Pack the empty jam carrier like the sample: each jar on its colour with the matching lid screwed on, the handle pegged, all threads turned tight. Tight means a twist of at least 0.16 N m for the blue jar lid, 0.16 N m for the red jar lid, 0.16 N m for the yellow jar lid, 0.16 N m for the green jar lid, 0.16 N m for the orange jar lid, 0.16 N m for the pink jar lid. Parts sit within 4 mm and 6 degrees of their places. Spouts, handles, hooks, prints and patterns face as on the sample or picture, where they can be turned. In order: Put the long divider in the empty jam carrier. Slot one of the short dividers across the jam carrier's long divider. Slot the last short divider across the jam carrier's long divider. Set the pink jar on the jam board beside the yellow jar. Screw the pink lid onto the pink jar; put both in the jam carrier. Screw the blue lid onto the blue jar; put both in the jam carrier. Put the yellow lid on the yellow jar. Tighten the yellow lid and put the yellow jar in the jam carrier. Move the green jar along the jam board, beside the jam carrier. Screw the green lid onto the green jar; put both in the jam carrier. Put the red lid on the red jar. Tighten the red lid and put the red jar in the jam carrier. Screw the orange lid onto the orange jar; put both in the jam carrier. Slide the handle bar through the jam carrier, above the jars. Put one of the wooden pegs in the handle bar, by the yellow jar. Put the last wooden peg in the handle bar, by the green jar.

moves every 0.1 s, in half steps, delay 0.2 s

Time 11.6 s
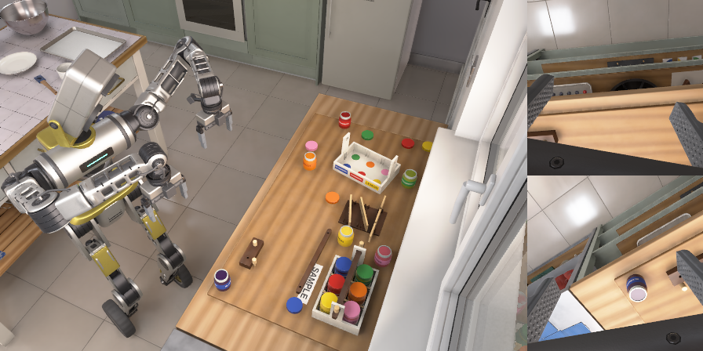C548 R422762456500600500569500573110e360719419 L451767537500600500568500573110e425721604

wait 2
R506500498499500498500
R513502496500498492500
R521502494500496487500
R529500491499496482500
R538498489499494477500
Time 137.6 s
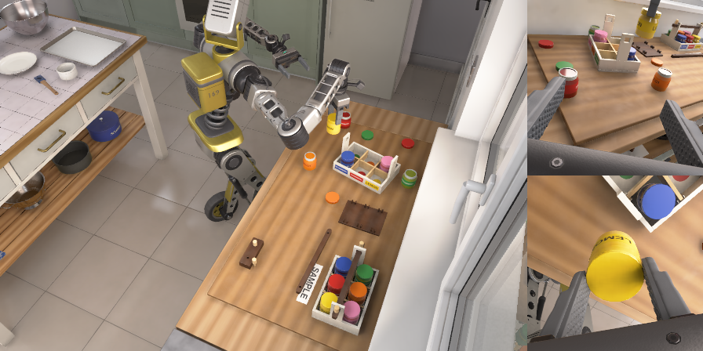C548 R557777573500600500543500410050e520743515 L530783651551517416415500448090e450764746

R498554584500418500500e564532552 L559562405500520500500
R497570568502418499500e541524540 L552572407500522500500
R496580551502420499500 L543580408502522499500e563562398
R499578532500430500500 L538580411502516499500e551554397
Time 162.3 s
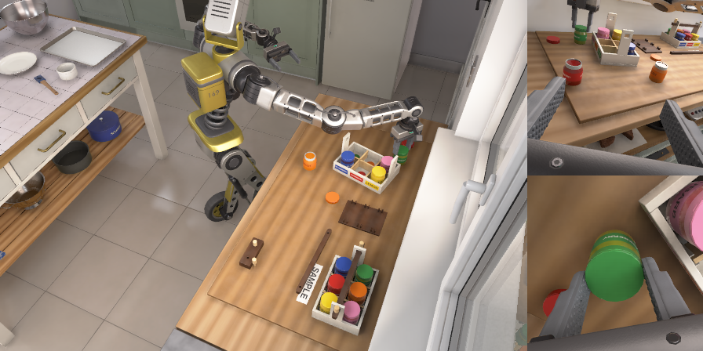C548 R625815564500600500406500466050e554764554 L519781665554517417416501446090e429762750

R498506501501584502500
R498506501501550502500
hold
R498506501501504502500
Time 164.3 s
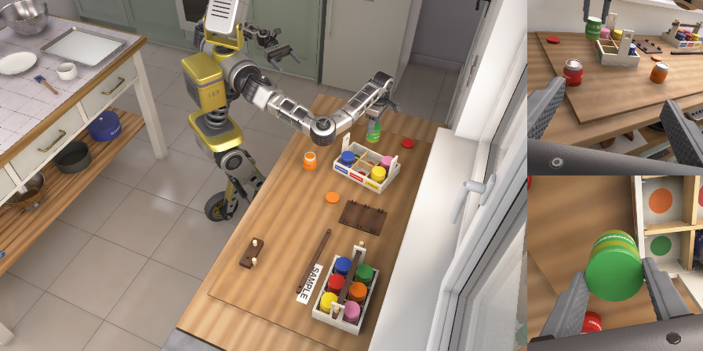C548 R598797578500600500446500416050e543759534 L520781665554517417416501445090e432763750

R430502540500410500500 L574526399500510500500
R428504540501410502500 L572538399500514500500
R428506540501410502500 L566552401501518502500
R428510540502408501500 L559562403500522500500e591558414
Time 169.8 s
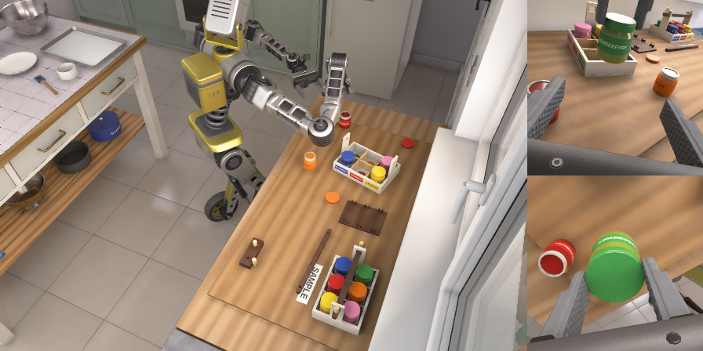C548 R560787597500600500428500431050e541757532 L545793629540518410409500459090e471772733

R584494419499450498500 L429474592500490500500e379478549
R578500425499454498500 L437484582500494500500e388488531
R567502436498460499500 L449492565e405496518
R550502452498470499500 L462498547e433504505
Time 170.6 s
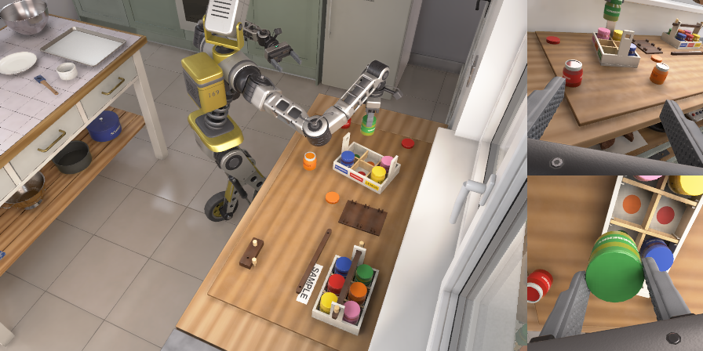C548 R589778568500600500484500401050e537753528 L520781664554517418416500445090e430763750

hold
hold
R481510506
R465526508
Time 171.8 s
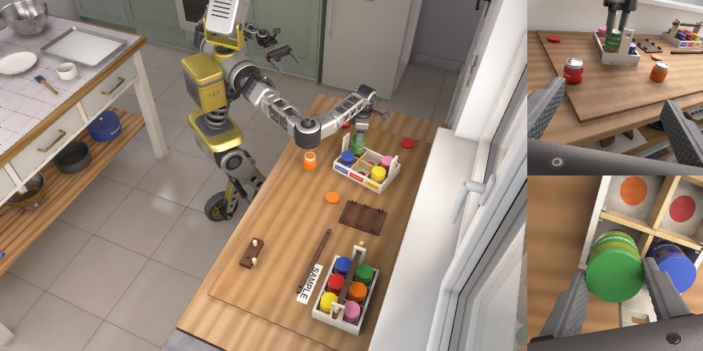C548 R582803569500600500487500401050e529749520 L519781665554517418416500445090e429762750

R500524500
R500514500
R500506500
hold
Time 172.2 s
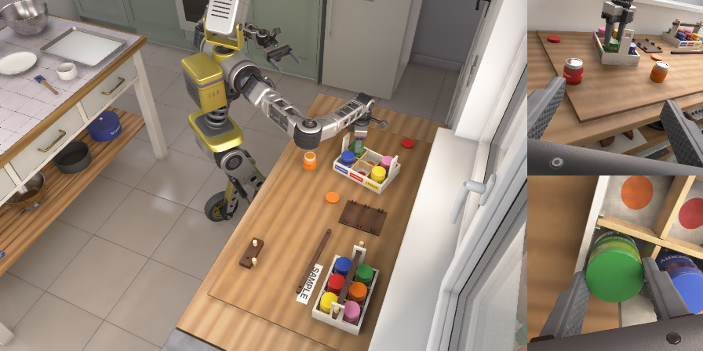C548 R582813569500600500487500401050e529750521 L519781665554517418416500445090e429762750

hold
R500502500500500500510
R500502500500500500508
hold
hold
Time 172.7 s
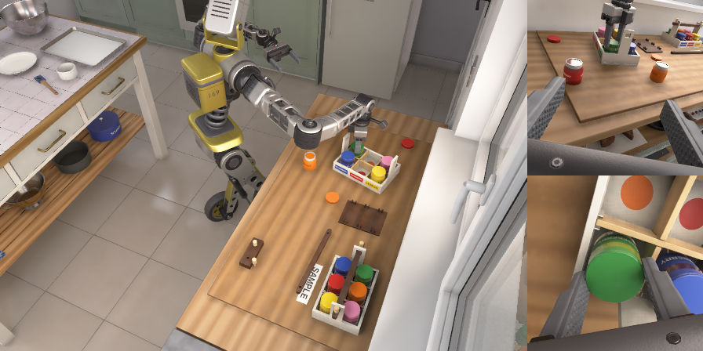C548 R582813569500600500487500401055e529750521 L519781665554517418416500445090e429762750

hold
hold
R500482500
R505466503
R532466509499492496500
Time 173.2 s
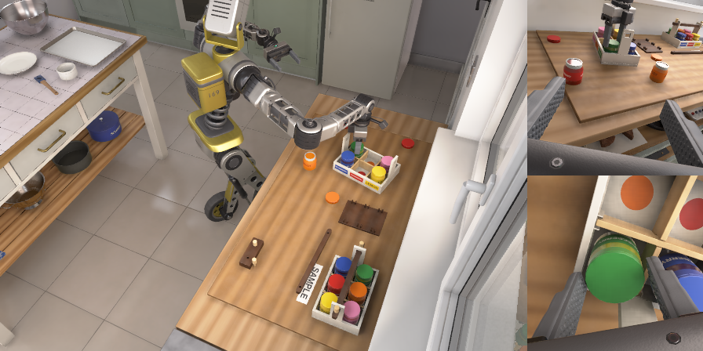C548 R582813569500600500487500401058e529750521 L519781665554517418416500445090e429762750

R564478518500484492512
R592488529499478490500e554544549
R609494536500474487500
R614496539500470485500
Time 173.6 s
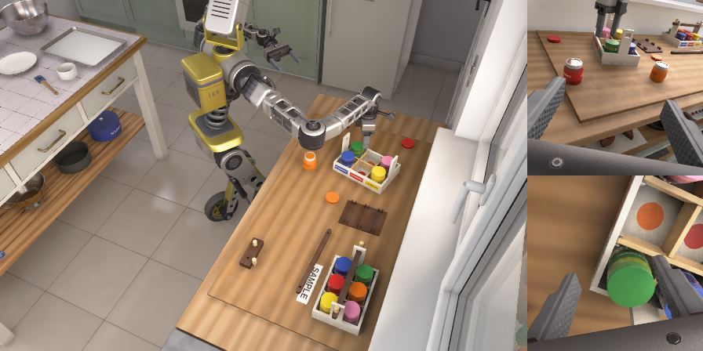C548 R589807571503600500493500400068e533753524 L519781665554517418416500445090e429762750

R615500537500470485500
R615500537502472485500
R611500538502472487500
R595500532502476487500
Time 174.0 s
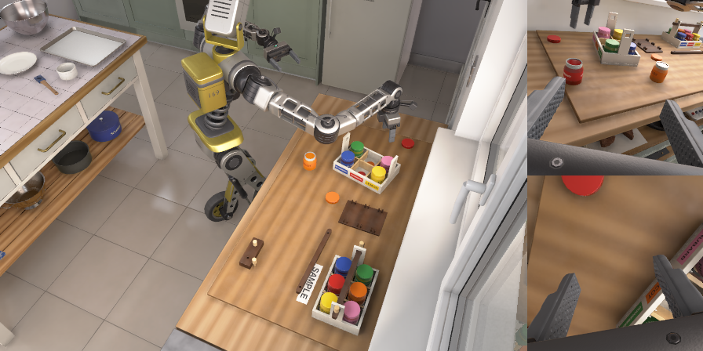C548 R617806580513599503516501401070e547762540 L519781665554517418416500445090e429762750

R578500525501482489500
R555500517502488491500
R533500511500492494500
R516500504
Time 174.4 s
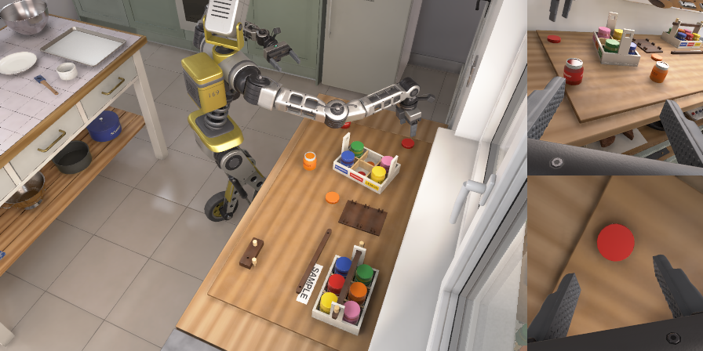C548 R636806587519598507532501405070e556761559 L519781665554517418416500445090e429762750

R506500500
hold
hold
R499524498500500500494
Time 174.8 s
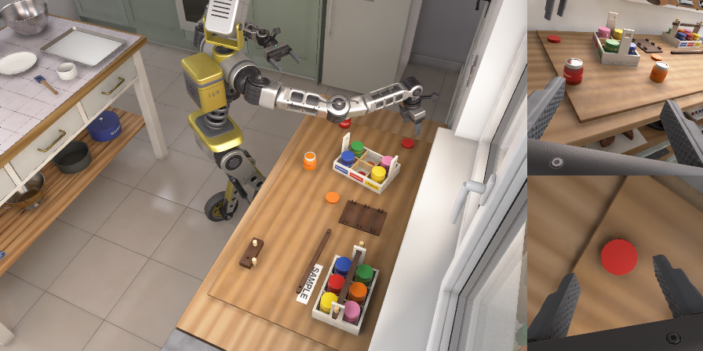C548 R639806587521598508534500406070e558760564 L519781665554517418416500445090e429762750

R499550496
R499568498
R499572498
R500564500
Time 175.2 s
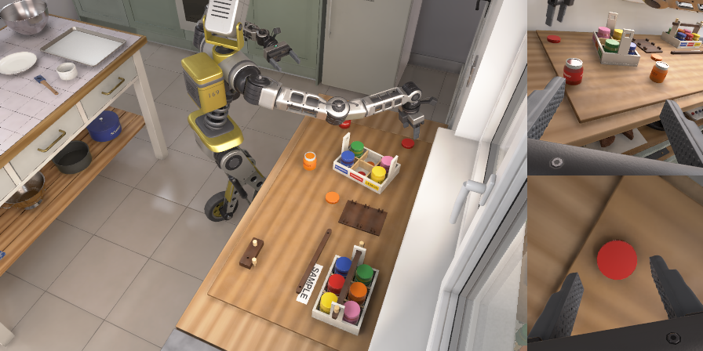C548 R639813587521598508534500406064e558762564 L519781665554517418416500445090e429762750

R500550500
R500532500
R500520500
R500508500
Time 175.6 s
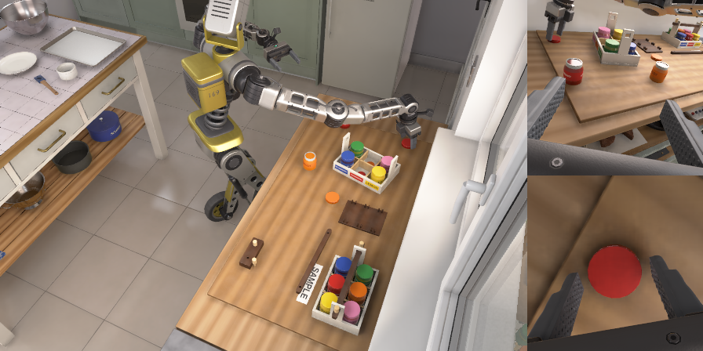C548 R639826587521598508534500406064e557767566 L519781665554517418416500445090e429762750

R500502500
hold
R500500500500500500460
R500500500500500500460
R500500500500500500460
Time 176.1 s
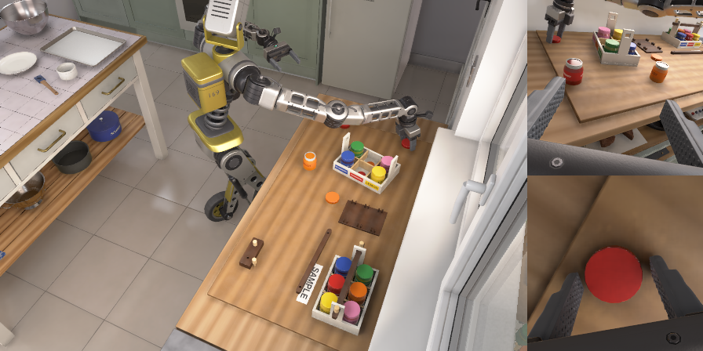C548 R639827587521598508535500406064e557768567 L519781665554517418416500445090e429762750

R500500500500500500490
R500500500500500500490
R500500500500500500490
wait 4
R500482500500494500500
R498460501500484500500
R493436506502456499500
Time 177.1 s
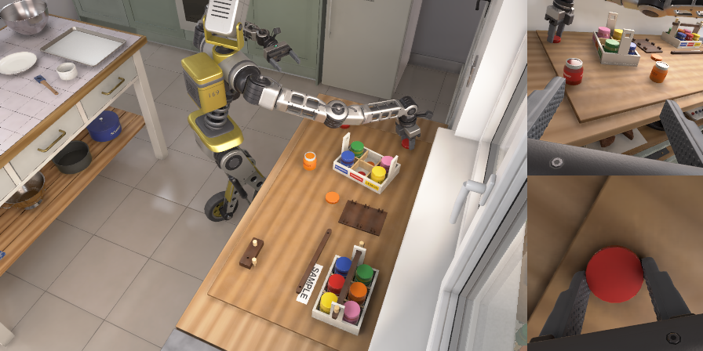C548 R639827587521598508535500406050e557768567 L519781665554517418416500445090e429762750

R484422511502426499500
R468420520500410500500
R452426529500406500500
R436438536500404500500
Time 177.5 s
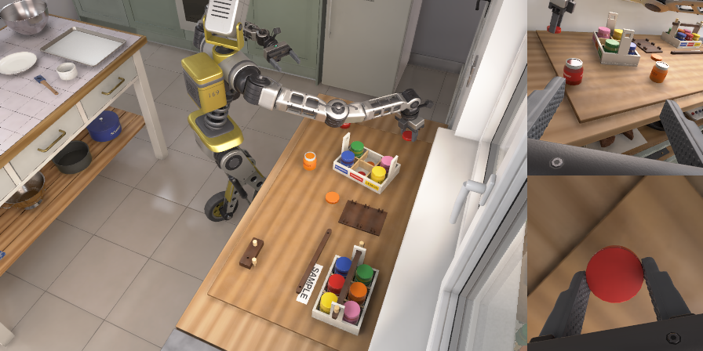C548 R637815588518597515563500422050e557764563 L519781665554517418416500445090e429762750

R425454541500404500500
R419470545499404502500
R416480546499404502500
R413490545501404502500
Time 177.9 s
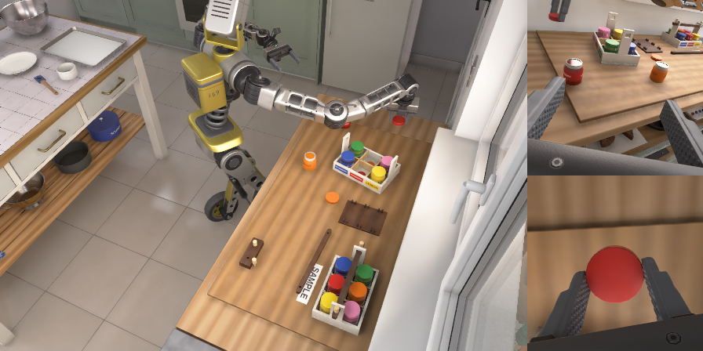C548 R626802594507597522597499474050e556761556 L519781665554517418416500445090e429762750

R413498543501406502500
R413500545501406502500
R414502547500404500500
R413502545500404500500e505494509
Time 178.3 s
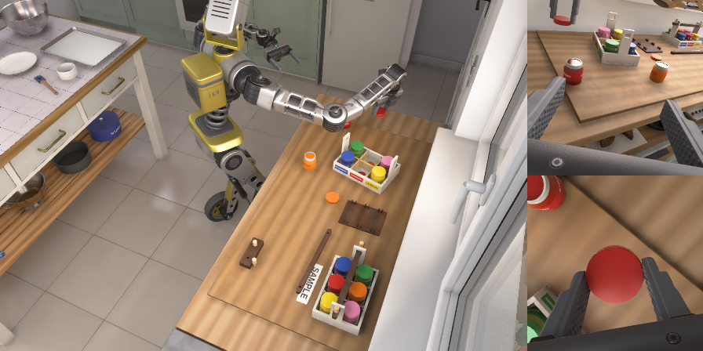C548 R605798605489598519585499553050e554761554 L519781665554517418416500445090e429762750

R418502541498406501500e507476508
R429500536499418502500e507474510
R440500530501432502500e509482516
R460500520501452502500e505488511
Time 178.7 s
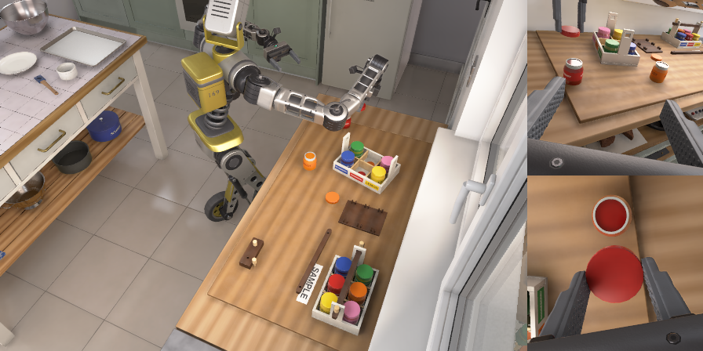C548 R587798615480598506528500596050e555760555 L519781665554517418416500445090e429762750

R476500511500472500500e504486507
R489500505500488500500
hold
hold
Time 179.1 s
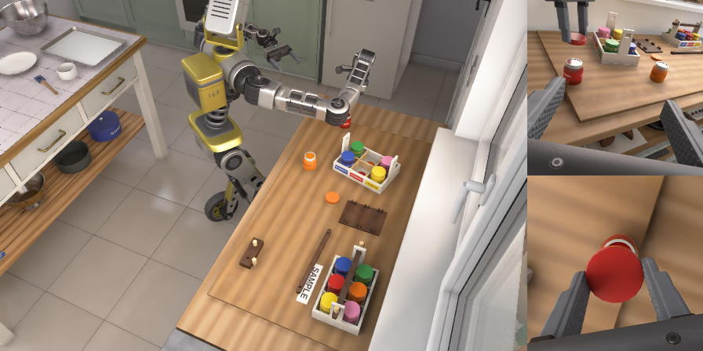C548 R577798619478598498490500600050e556756557 L519781665554517418416500445090e429762750

R501508502500486500500
R500520500500470500500
R500532500500462500500
R500540500500460500500
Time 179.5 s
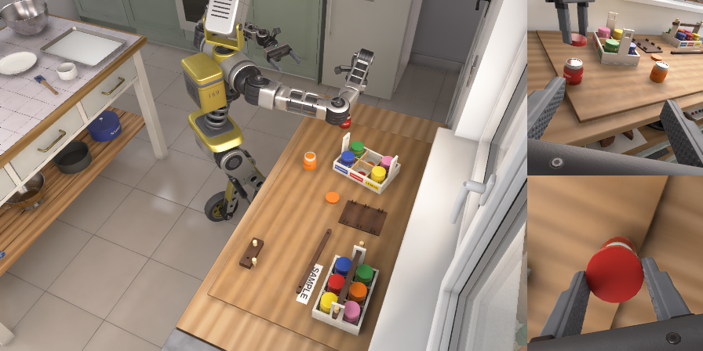C548 R577799620478598497484500599050e557756558 L519781665554517418416500445090e429762750

R500544500500468500500
R500540500500482500500
R500534500
R500526500
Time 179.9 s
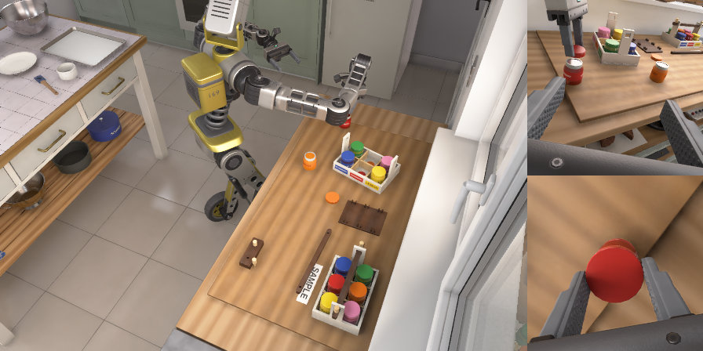C548 R577807620480597491458500591050e557759560 L519781665554517418416500445090e429762750

R500518500
R500512500
R500506500
R500502500
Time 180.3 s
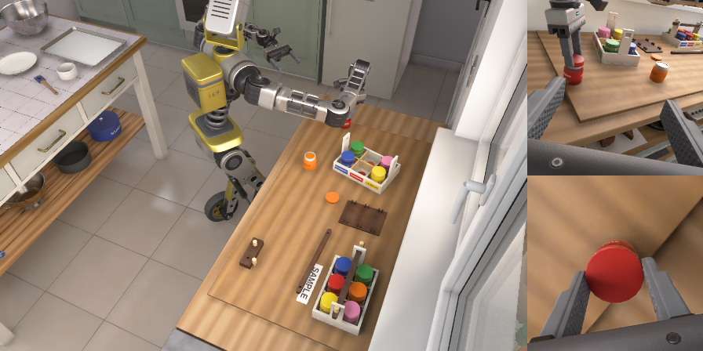C548 R577813620480597490456500590050e557761560 L519781665554517418416500445090e429762750

hold
hold
R500500500500500500510
R500500500500500500508
hold
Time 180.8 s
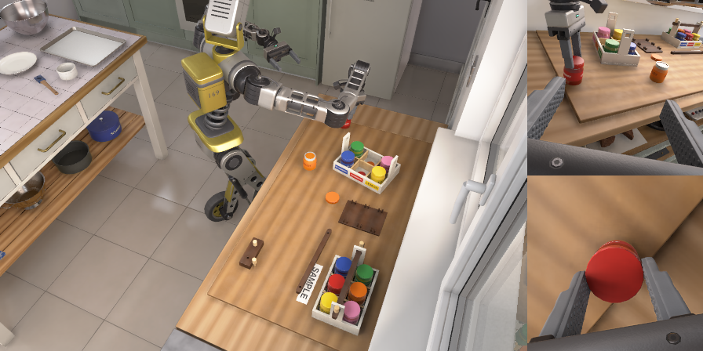C548 R577814620480597490456500590050e557761560 L519781665554517418416500445090e429762750

hold
R500500500503500495500
R500502500505500490500
R500502500508500485500
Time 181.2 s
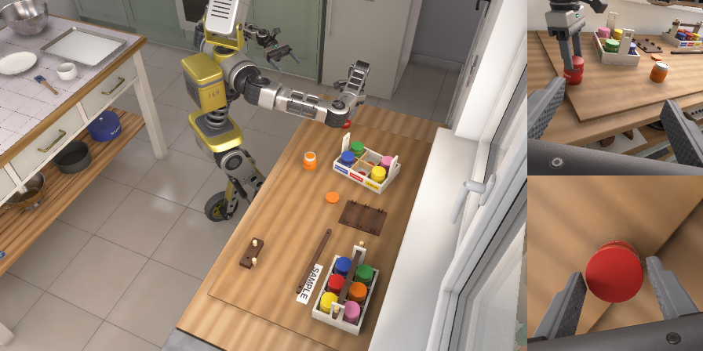C548 R577814620480597490456500590058e557761560 L519781665554517418416500445090e429762750

R500502500510500478500
R500502500512500478500
R500500500509500483500
R500500500505500490500
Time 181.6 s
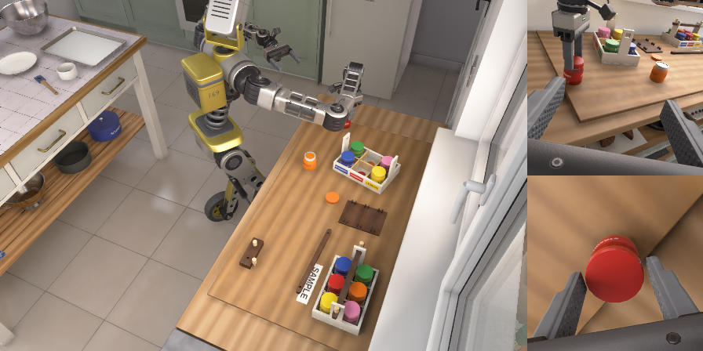C548 R577814620491600496456500590058e555761555 L519781665554517418416500445090e429762750

hold
hold
R500500500500500500460
R500500500500500500460
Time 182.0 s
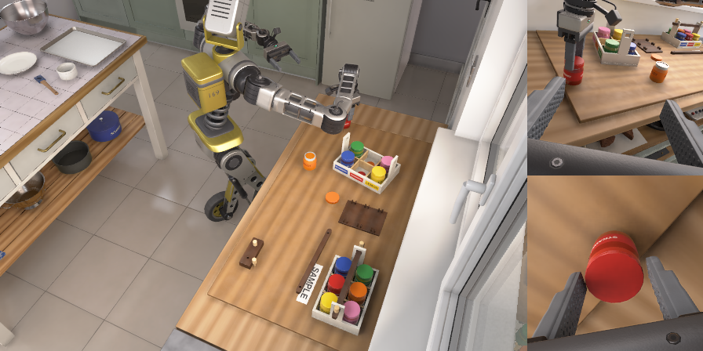C548 R577814620500600501456500590058e553761551 L519781665554517418416500445090e429762750

R500500500500500500460
R500500500500500500490
R500500500500500500490
R500502500500500500490
R500504500498506501500
R500504500498534501500
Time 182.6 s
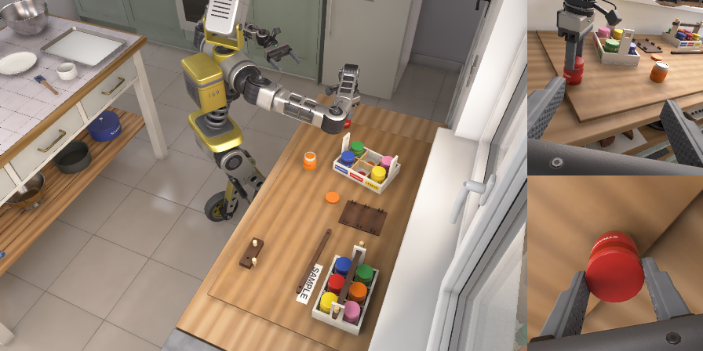C548 R577814620500600501456499590050e553761551 L519781665554517418416500445090e429762750

R500504500500568500500
R500504500500590500500
R500504500500600500500
R501504498500604500500
